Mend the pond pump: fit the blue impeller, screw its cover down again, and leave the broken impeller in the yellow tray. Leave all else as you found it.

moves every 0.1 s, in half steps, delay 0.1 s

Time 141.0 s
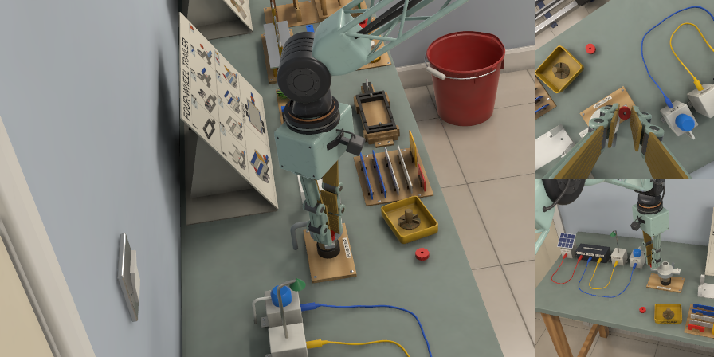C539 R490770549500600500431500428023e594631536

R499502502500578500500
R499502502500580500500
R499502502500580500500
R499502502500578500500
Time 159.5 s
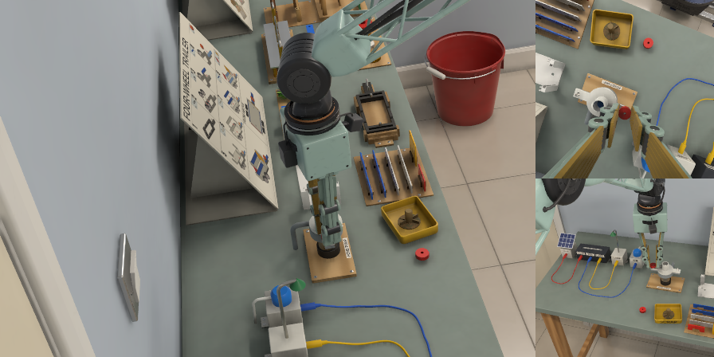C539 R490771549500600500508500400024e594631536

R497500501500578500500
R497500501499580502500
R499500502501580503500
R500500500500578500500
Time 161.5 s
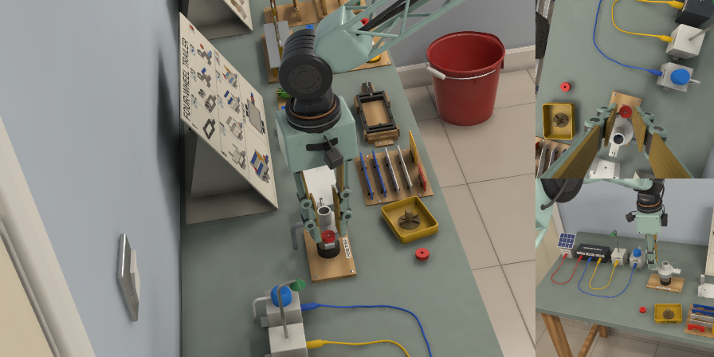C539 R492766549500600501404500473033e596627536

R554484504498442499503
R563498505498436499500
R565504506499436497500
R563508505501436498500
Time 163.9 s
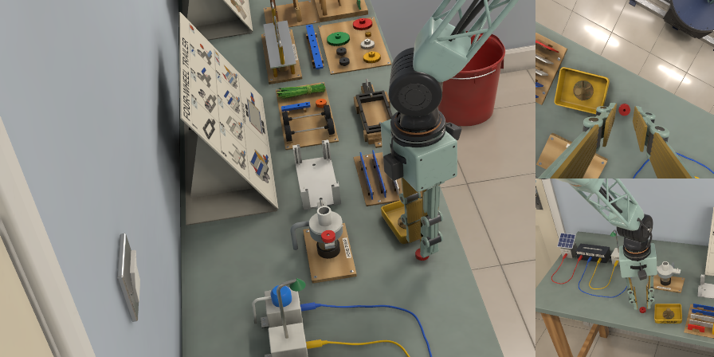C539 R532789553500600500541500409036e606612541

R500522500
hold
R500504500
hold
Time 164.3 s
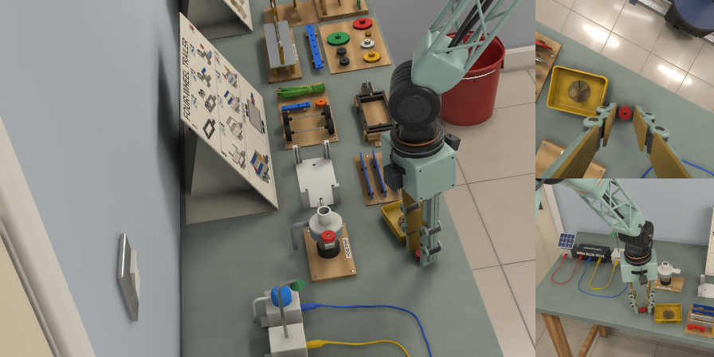C539 R533791553500600500541500409036e605614541

R500500500500500500464
hold
hold
hold
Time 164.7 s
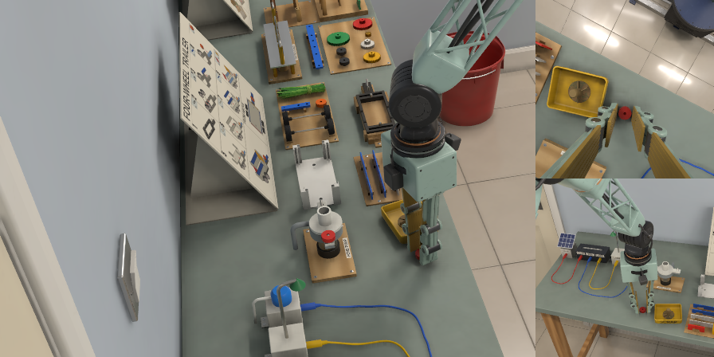C539 R533791553500600500541500409024e605614541

hold
hold
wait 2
R497478501500486500500
R494456501500470500500
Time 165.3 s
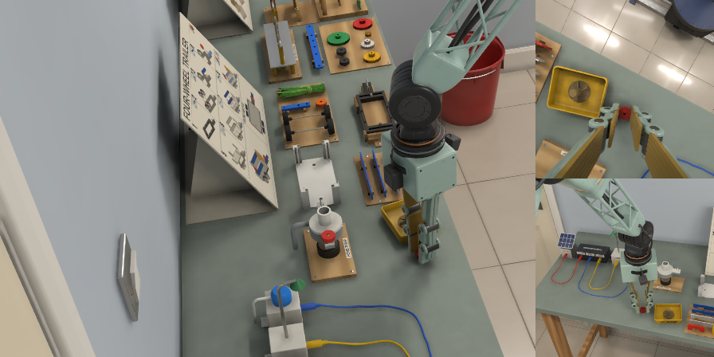C539 R532788553500600500548500413023e606613541

R488442507500454500500
R476444511500442500500
R466446516501436498500
R459452519501436498500
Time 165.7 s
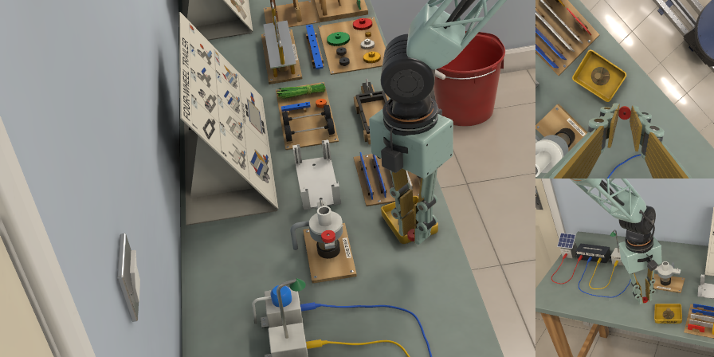C539 R528777555500600500578500438023e609608541

R453458522500436500500
R450462525500434500500
R448468526500434500500
R444472528500436500500
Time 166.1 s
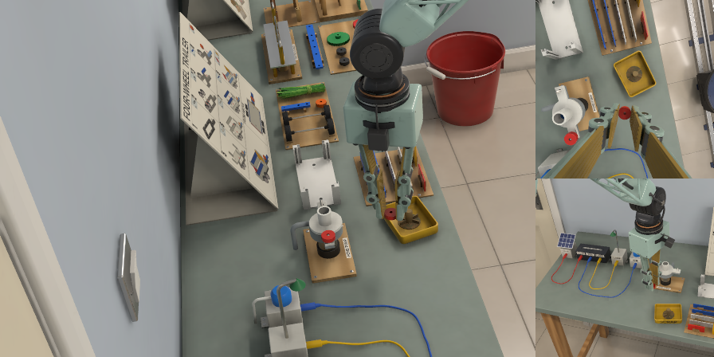C539 R515767561501600500600499490023e608611543

R441476529501436503500
R441480529501436503500
R441486529501436503500
R438490529501436503500
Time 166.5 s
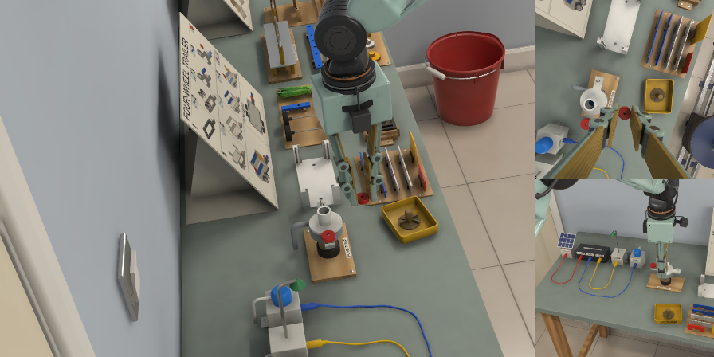C539 R504762567501600500594499534023e603619546

R437496531501436503500
R438502529501436503500
R452512523501446503500
R466520516500458504500
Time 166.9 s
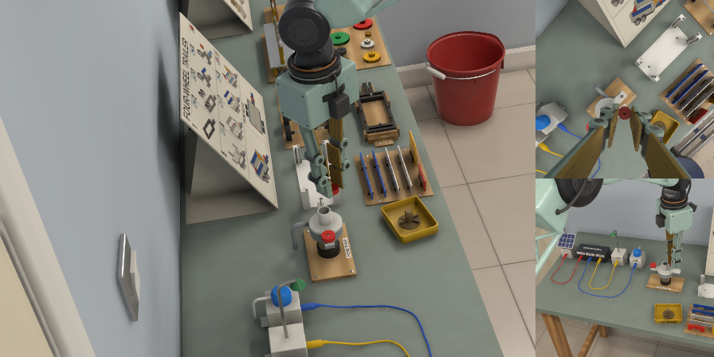C539 R492762572502600500568499573024e596631550

R479520510501472506500
R488512507501484503500
R495506504502492501500
R496504502502496501500
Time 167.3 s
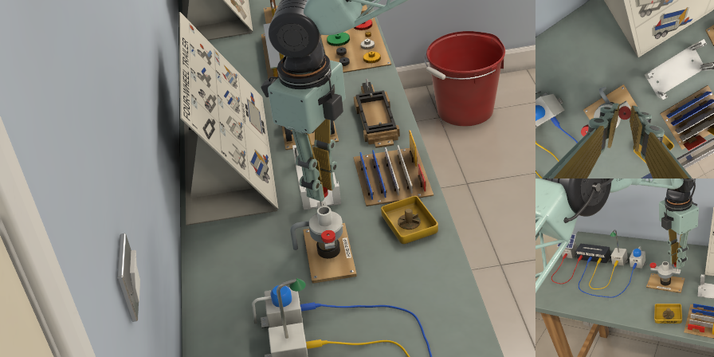C539 R488765574500600500556500583023e594635550

hold
hold
hold
R500504500
R502508501
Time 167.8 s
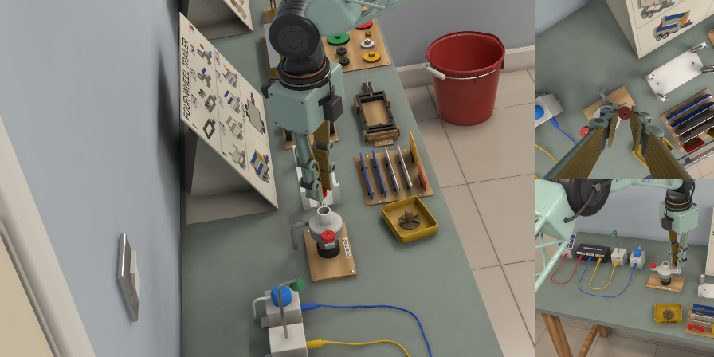C539 R488765574500600501556500583023e594635550

R502516501
R500520500
R499520502
R500520500
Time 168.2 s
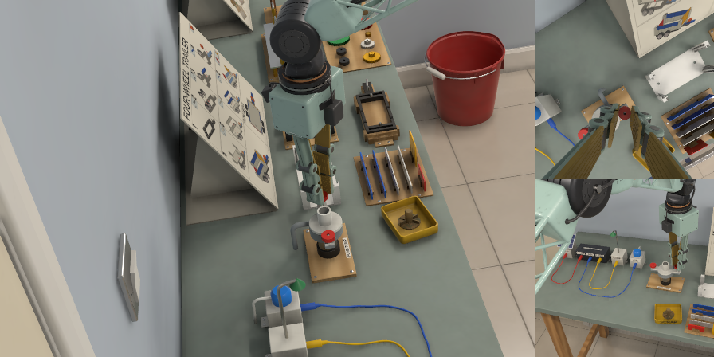C539 R488769574500600501556500583023e594637550

hold
R501506498499506502500
R500506500500534500500
R500506500498562499500
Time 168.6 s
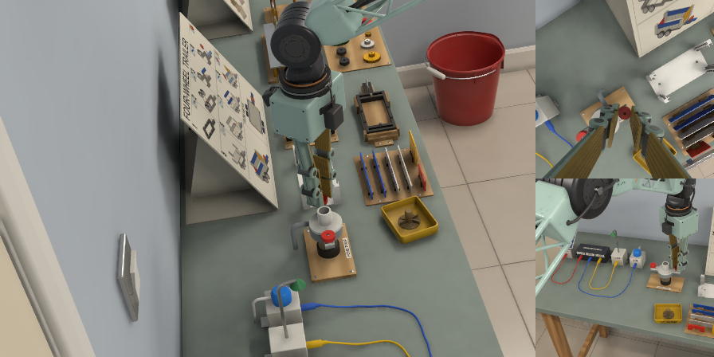C539 R488770574500600501565500576023e593637550

R500506500498576499500
R501506498500578500500
R501506498502578501500
R501506498500578500500
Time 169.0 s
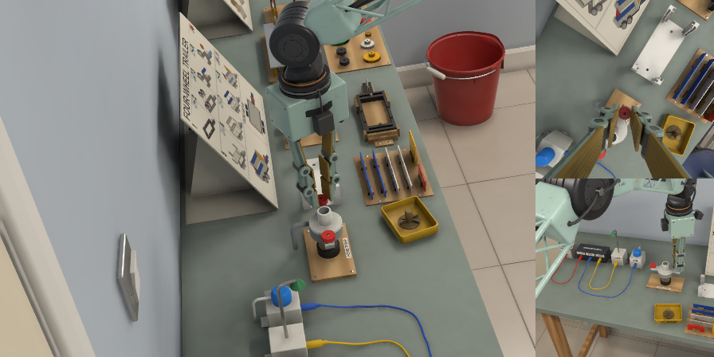C539 R488770574500600500594500535023e593637550

R500506500498578499500
R500506500499578502500
R500506500500580500500
R500506500500582500500
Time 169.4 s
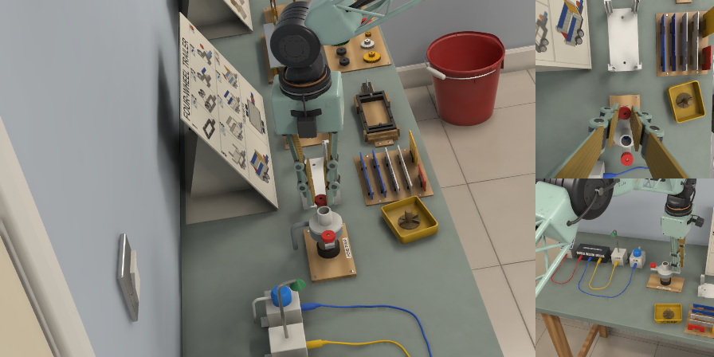C539 R488770574500600500597500475023e593637551

R500506500500580500500
R501506498500580500500
R500506500500580500500
R500506500500578500500
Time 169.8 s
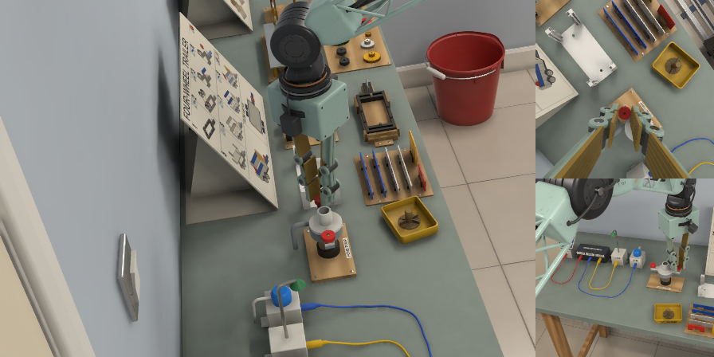C539 R488770574500600500564500423023e593637551

R500506500500578500500
R500506500500578500500
R500506500499578502500
R500506500499578502500
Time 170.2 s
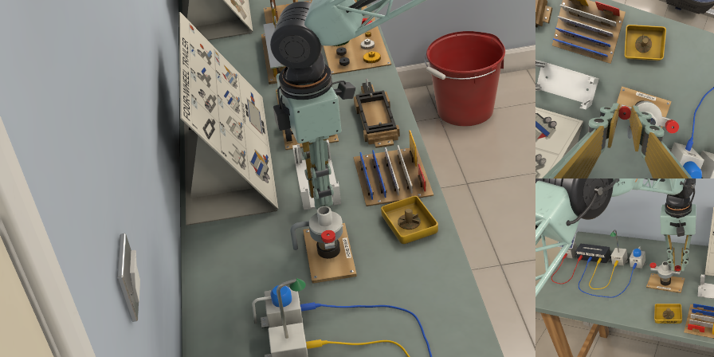C539 R488770574500600500510500400023e594637551

R500506500500578500500
R500506500498578499500
R500506500498580499500
R500506500500580500500
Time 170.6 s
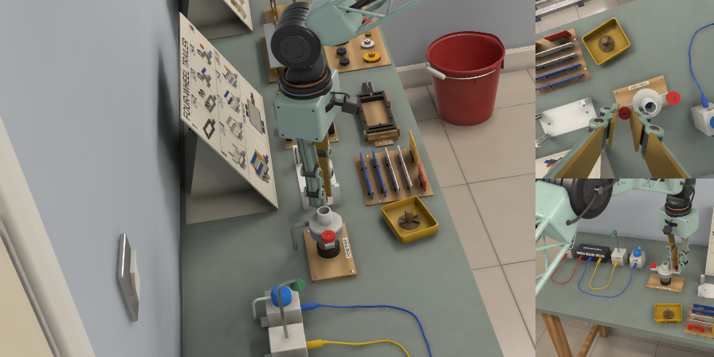C539 R488770574500600500445500417023e593637551

R500506500500578500500
R500506500499578502500
R500506500500578500500
R500506500500578500500
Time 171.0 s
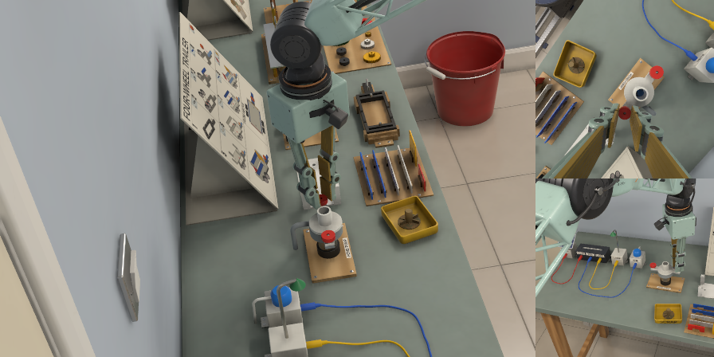C539 R488770574500600500410500456023e593638550

R500506500499578502500
R502504501499580502500
R502504501500582500500
R500502500500580500500
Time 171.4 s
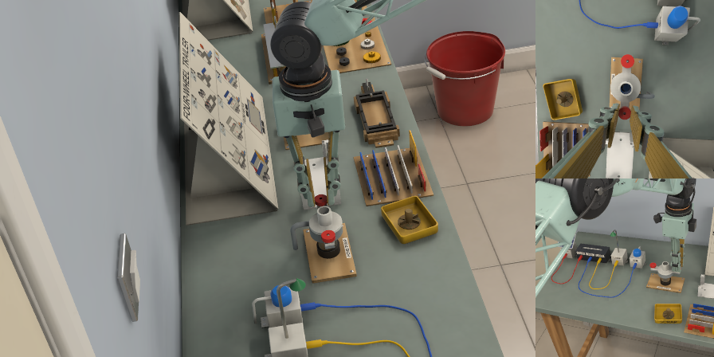C539 R488770574500600500403500523023e593637551

R500500500500580500500
R502500501500580500500
R502498501500578500500
R502498501500576500500
